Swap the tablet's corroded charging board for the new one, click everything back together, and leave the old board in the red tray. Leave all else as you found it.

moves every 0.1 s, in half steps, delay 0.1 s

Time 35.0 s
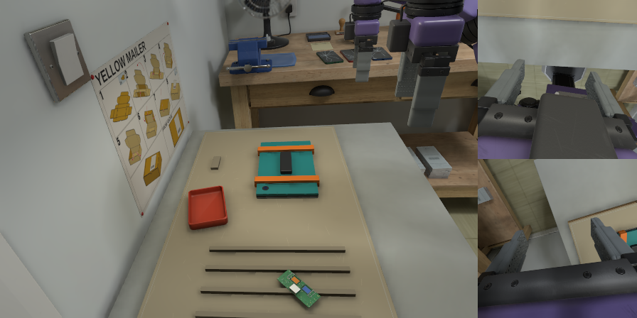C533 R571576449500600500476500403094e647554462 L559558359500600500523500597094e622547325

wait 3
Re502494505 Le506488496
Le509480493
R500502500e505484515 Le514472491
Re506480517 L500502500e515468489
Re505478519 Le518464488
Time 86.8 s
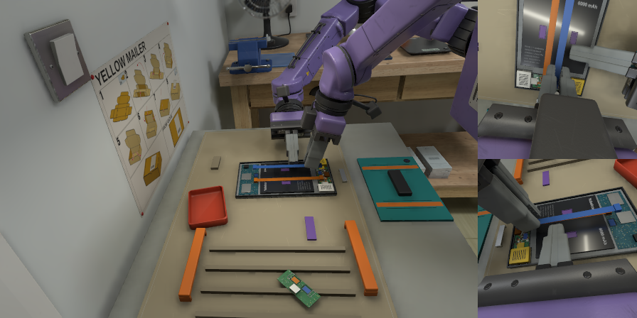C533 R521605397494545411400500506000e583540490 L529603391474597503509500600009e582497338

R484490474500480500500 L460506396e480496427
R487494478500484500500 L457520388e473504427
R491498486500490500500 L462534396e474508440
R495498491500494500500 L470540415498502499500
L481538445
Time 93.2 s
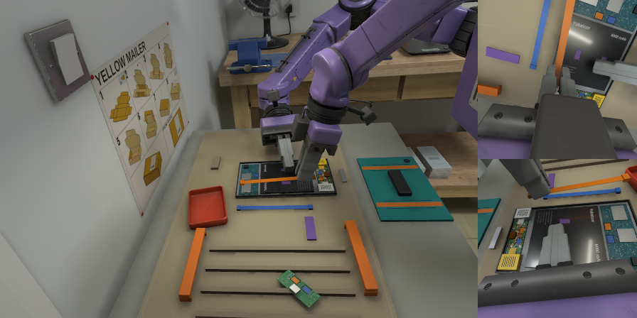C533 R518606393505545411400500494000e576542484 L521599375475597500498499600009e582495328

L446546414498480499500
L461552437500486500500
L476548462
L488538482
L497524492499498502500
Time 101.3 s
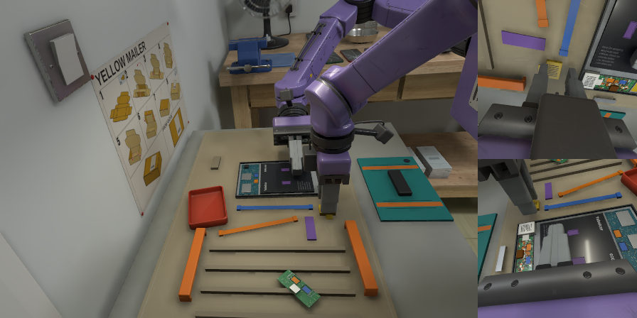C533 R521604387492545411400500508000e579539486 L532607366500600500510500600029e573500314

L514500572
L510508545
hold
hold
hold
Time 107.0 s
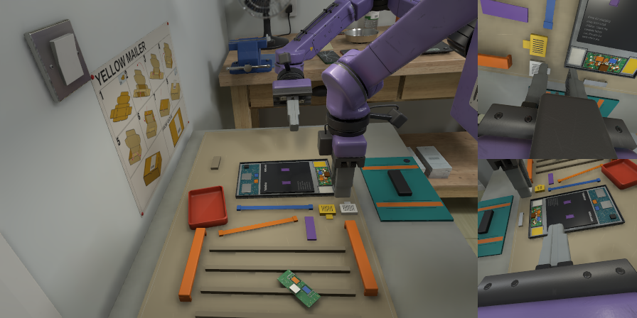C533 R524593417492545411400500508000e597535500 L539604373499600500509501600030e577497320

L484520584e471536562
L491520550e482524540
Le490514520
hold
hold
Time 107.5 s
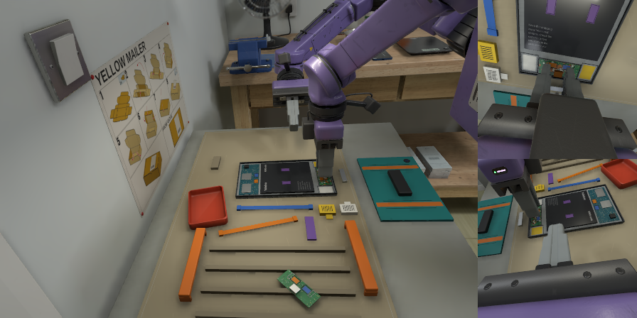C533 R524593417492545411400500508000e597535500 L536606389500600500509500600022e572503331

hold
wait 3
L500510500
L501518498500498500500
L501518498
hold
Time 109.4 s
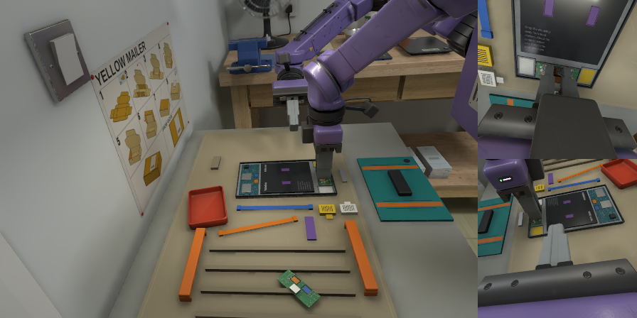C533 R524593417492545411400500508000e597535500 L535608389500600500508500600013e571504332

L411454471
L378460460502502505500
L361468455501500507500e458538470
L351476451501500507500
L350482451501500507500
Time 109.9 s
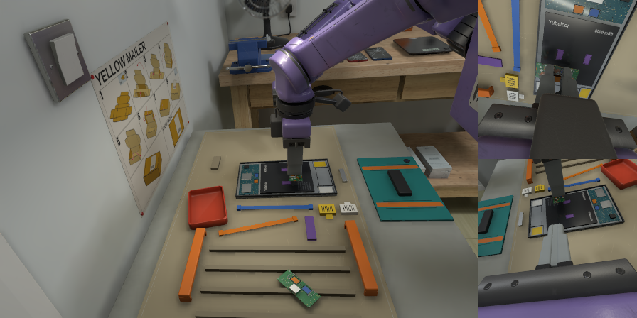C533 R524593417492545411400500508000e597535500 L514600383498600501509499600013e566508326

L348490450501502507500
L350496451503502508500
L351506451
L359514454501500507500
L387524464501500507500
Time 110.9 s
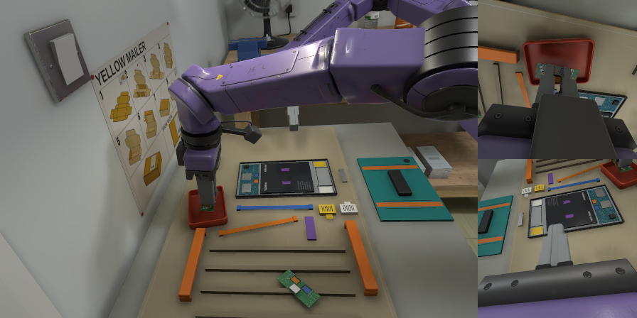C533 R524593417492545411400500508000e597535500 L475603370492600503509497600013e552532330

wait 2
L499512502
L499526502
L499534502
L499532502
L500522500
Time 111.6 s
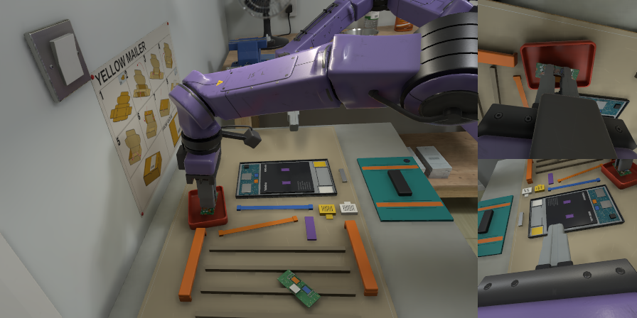C533 R524593417492545411400500508000e597535500 L475606370492600503510497600013e552534330

L500512500500500500510
L500504500500500500509
hold
hold
hold
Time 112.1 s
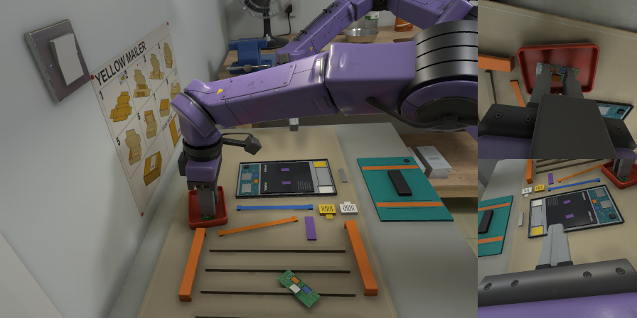C533 R524593417492545411400500508000e597535500 L475609370492600503510498600022e552535330

hold
L503480497500504500500
L507462492500512500500
L518452477500532500500e508458458
L532456459498556499500e510450433
L543466446499576497500
L549474438497590497500
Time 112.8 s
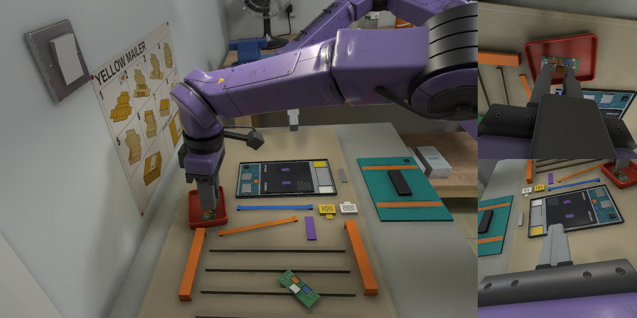C533 R524593417492545411400500508000e597535500 L477603368493600504522498597022e553530326

L552482435497594497500
L554488435497596497500
L555492434496596499500
L555494434496596499500
L554498431496596499500e523498410
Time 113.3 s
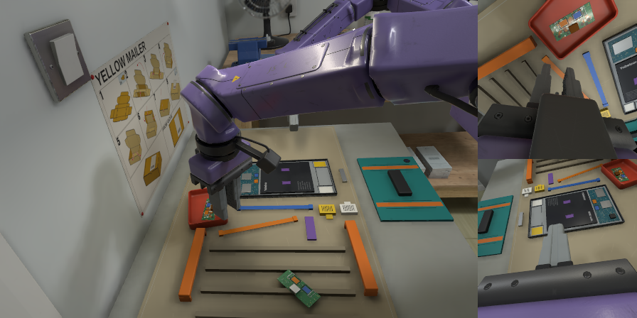C533 R524593417492545411400500508000e597535500 L486599356497600505574499568022e556523308

L553498433496596499500e522506412
L551500432496596499500e524512413
L551502432496596499500
L551504432496596500500
L551508432496596500500
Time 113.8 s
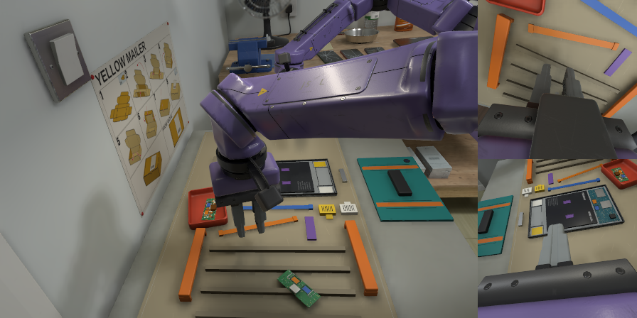C533 R524593417492545411400500508000e597535500 L496599343500600504599499511022e561523291

L551510432496596500500
L551512432497596501500e538530421
L550516434497594501500e542534422
L547522437497588503500e543540425
L538528448497574501500
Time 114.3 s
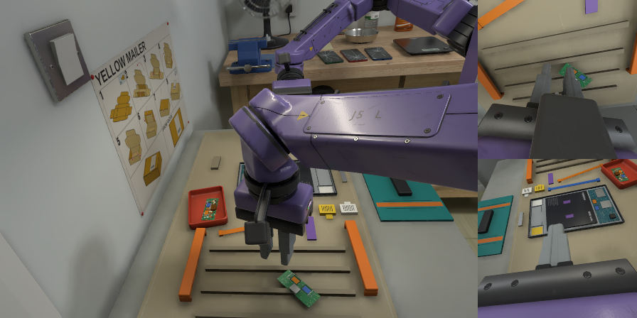C533 R524593417492545411400500508000e597535500 L506601330501600501586500450022e568527276

L528530462497556501500
R500500500 L518524477500534500500
L509514488500518500500
L504506495
hold
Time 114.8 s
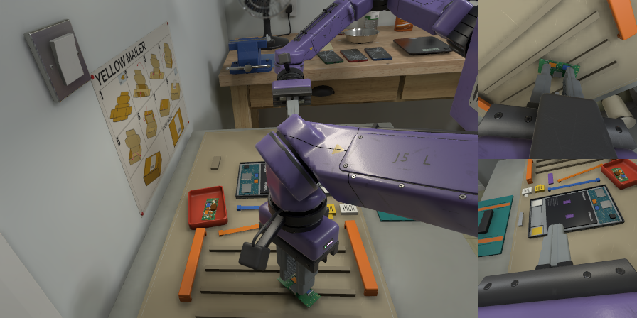C533 R524593417492545411400500508000e597535500 L511606322500600500562500422022e573533268

hold
hold
L502508501
L502516501
L504518501
L502512501500500500478
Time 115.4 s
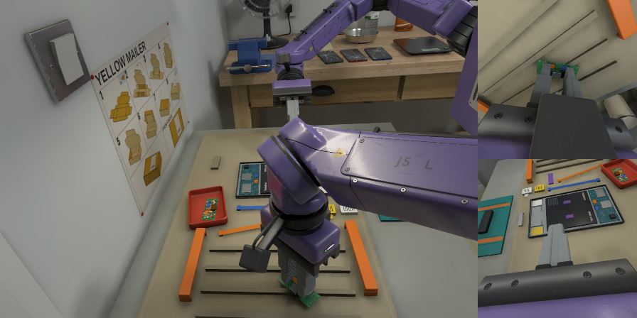C533 R524593417492545411400500508000e597535500 L511607322500600500562500421022e573533268

hold
hold
hold
L502500501500498500500
L503490508500490500500
L507476520500478500500
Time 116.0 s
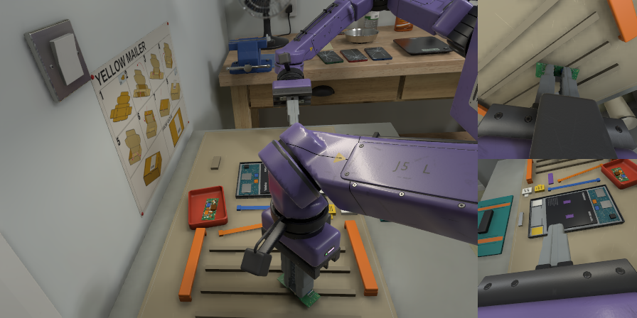C533 R524593417492545411400500508000e597535500 L512608322500600500562500422013e572533268

L515468543500458500500
L522466563500438500500
L529472578500422500500e485454543
L532478588500412500500e482452551
L533484591500408500500
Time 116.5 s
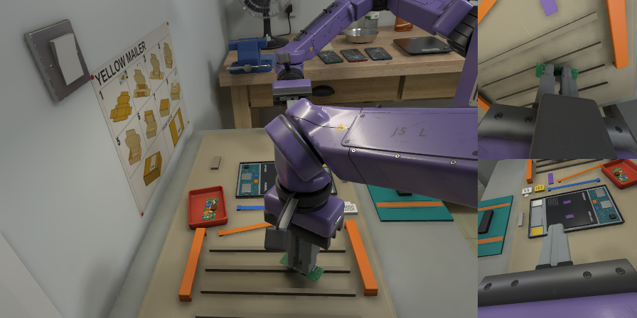C533 R524593417492545411400500508000e597535500 L514603330500600500581500442013e571528272

L534488591500406500500
L534490591500406500500
L534494591500404500500
L534496591500404500500e490450580
L534498591500404500500
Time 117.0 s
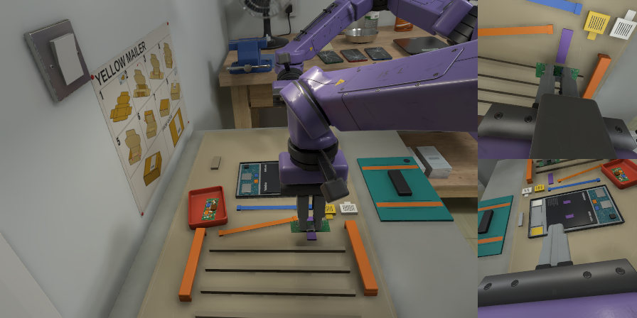C533 R524593417492545411400500508000e597535500 L521601349500600499600500506013e568515288

L534500591503404499500
L534500593502404501500
L534502593502406501500
L534504593500406500500e509462601
L534508591500406500500e511470601
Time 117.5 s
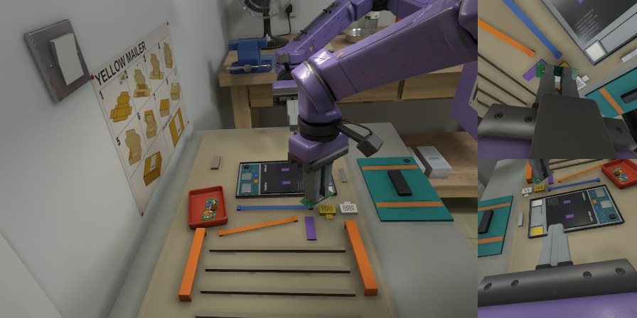C533 R524593417492545411400500508000e597535500 L527601365500600499581501559013e568508303

L533510591502406501500
L532514588502408501500
L531520584502412501500
L526524571500426500500
L520528553501444498500
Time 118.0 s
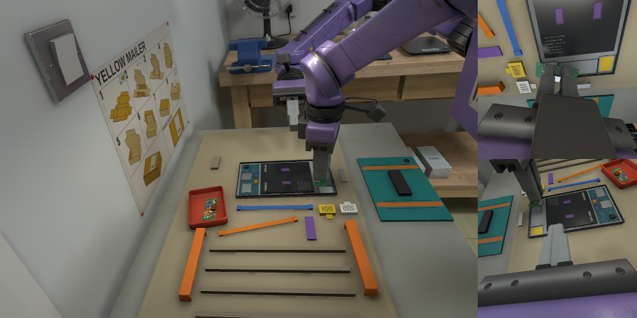C533 R524593417492545411400500508000e597535500 L533603383500600499533501595013e570503323

L511522532502466501500
L507514516
L504506506502494501500
hold
hold
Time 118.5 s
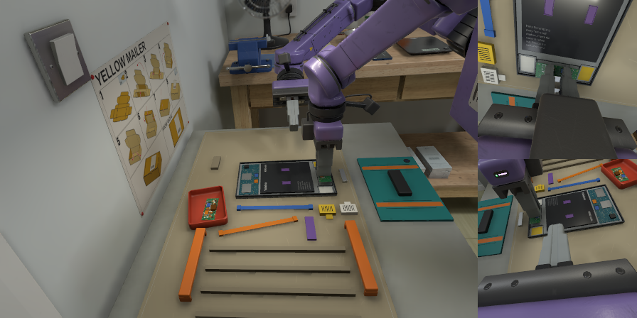C533 R524593417492545411400500508000e597535500 L536607390500600500508500600013e572503332

L500500500
hold
L500500500501500503500
L500502500503500508500
L499504502504500510500
L499506502506502513500
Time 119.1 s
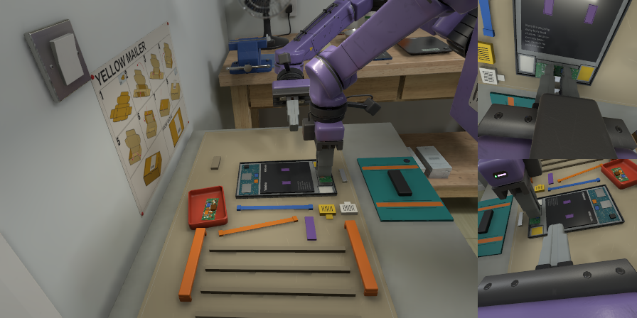C533 R524593417492545411400500508000e597535500 L536607390498600501508499600013e572502332

L499506502504502510500
L500508500
L498506499503500503500
L501506498
hold
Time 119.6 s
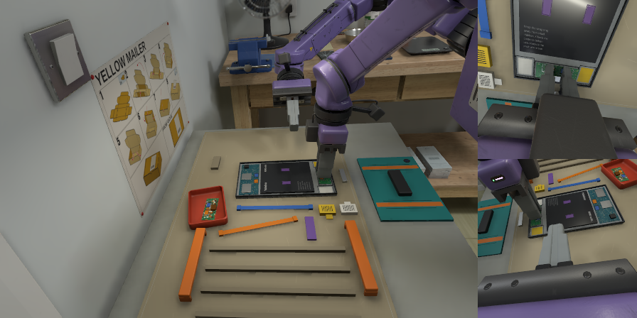C533 R524593417492545411400500508000e597535500 L536608390493600503509497600013e574501332

L504502495
L504502495499500497500
L501502496498500495500e488508493
L501504498496500490500
L500504500493500486500
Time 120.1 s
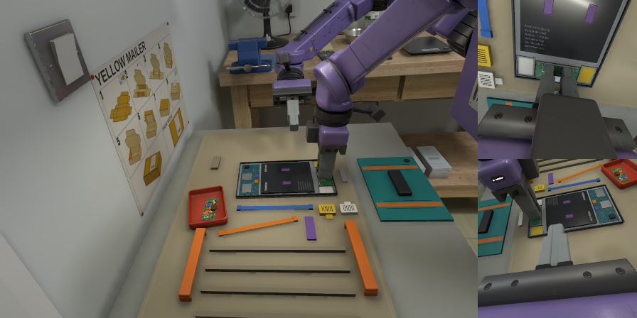C533 R524593417492545411400500508000e597535500 L536609389494600503509498600013e574501332

hold
L499502502497500492510
L499502502499500497509
hold
hold
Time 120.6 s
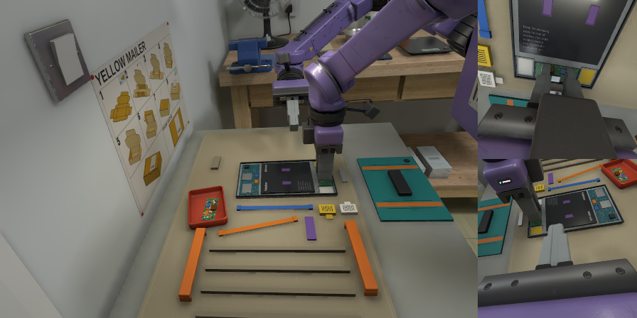C533 R524593417492545411400500508000e597535500 L536609390500600500509500600022e571504332

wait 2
L502484490
L506470474
L512462438
L520468402
L526482377500502500500e531466400
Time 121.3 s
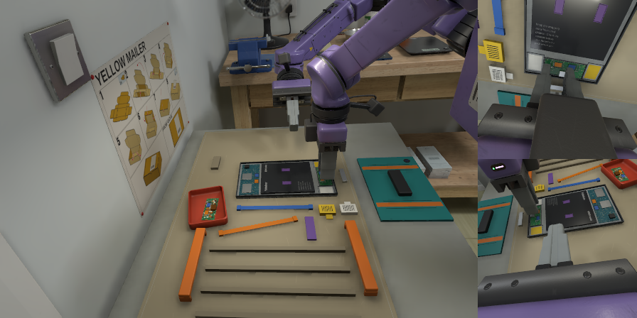C533 R524593417492545411400500508000e597535500 L537605385499600500509500600022e573501329

L529498369501502498510
L525514389
L518526417
L511524451
hold
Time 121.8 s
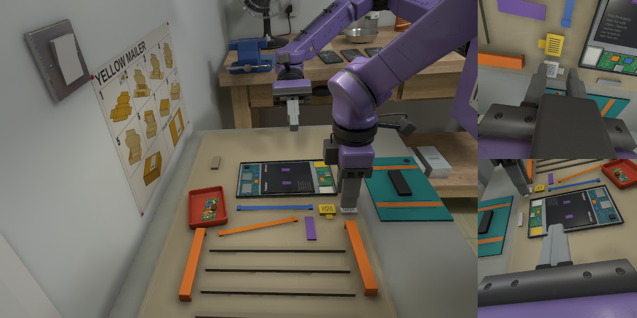C533 R524593416492545411400500508000e597535500 L541606364500600501509499600032e578496312

hold
hold
hold
hold
L499508502
L499516502
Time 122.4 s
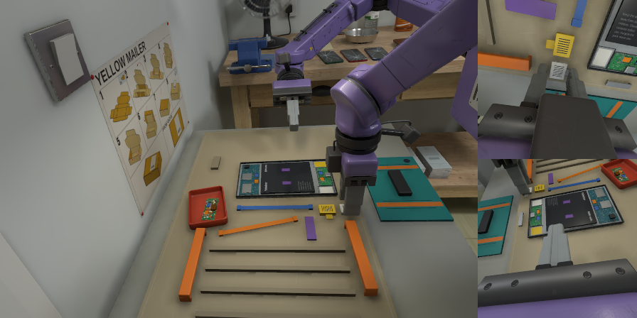C533 R524593417492545411400500508000e597535500 L542607362500600500509500600032e578497311

hold
hold
hold
hold
L502500501500500500468
hold
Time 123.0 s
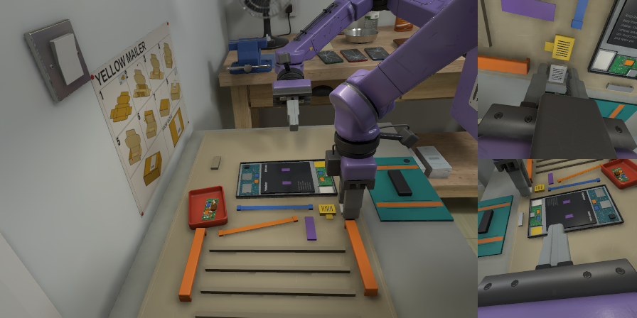C533 R524593417492545411400500508000e597535500 L542609362500600500509500600032e577497312

hold
L500500500
L499498502
L496488511
L487476527
L476472555
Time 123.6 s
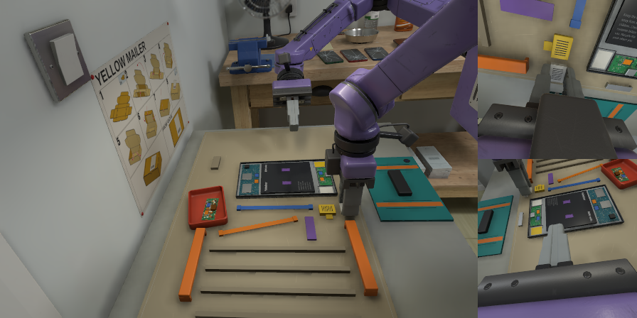C533 R524593417492545411400500508000e597535500 L541609363500600500510500600023e577497312

L466474579500498500500
L465488583e473522556
L470502570e474524550
L482508545e480518533
L491506522e489510517
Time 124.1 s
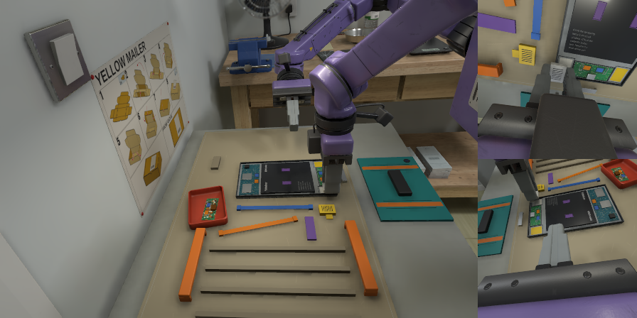C533 R524593417492545411400500508000e597535500 L536606376501600500509500600023e574499320

Le495504507
hold
hold
L499504502
L500508500
L500510500
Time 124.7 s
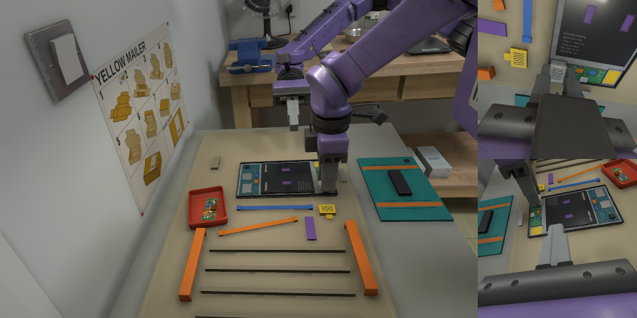C533 R524593417492545411400500508000e597535500 L535606378500600500509500600023e573501322

L500510500
L500508500
L500508500
L500512500
L500516500
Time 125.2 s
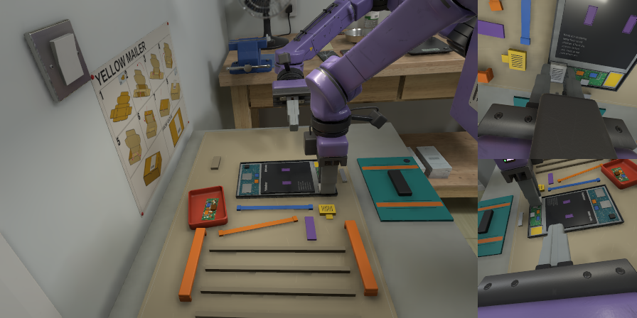C533 R524593417492545411400500508000e597535500 L535608378500600500509500600023e572501323

L500524500
L500530500
hold
hold
L500520500
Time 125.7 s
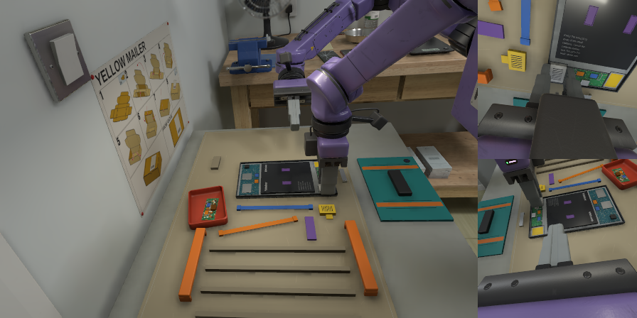C533 R525593416492545411400499508000e597535500 L535609378499600500509500600023e572502324

L500508500
L500500500
L500494500
L500492500
hold
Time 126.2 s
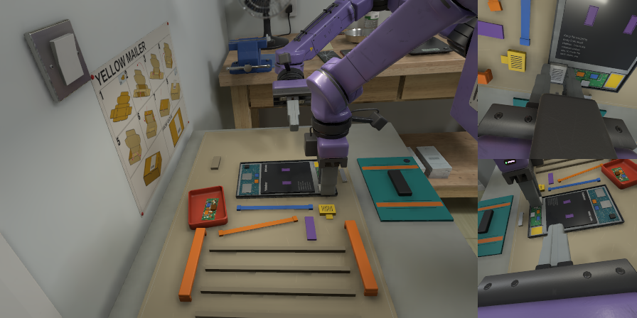C533 R524593417492545411400500508000e597535500 L535609378500600500509500600023e572501323

hold
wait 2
L500500500
L500504500
hold
L500502500499500502510
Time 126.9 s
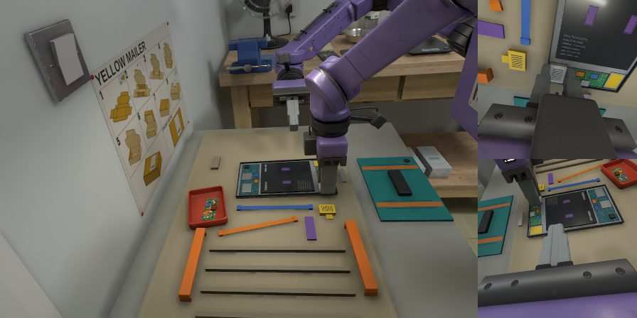C533 R524593417492545411400500508000e597535500 L535608378501600500509500600023e572501323

L500500500500500500507
hold
hold
L501498498
L498490488
